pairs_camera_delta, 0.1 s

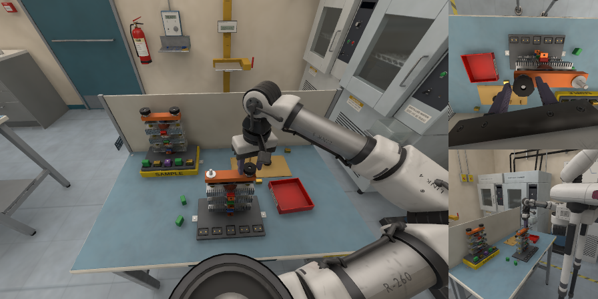R 79 56 505, -1 73 69, -95 20 -22, 50. Base. Camera 645, 0 -72 -69

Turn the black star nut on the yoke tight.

position x=+0 y=+0 z=+0 rotation rx=+0.0 ry=+1.1 rz=+1.0 grip=-17 | base forward=+0 left=+0 turn_left=+0.0
